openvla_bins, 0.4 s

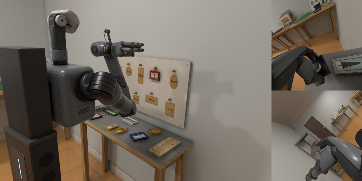R 16 -200 835, 100 0 8, 8 26 -96, 96, tips 17 -10 123, 29 104 124, 6 104 124, -13 40 66. L -397 116 1524, 9 93 36, 94 4 -34, 62, tips 16 -6 124, 27 -84 125, 6 -85 124, -13 -41 58. Base. Camera 596, 2 -96 -26

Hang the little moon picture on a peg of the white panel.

128 128 128 128 128 128 255 128 128 128 128 128 128 128 128 128 128 128 128 146 121 115 141 87 88 127 128 128 128 128 128 128 128 128 128 128 127 128 128 128 128
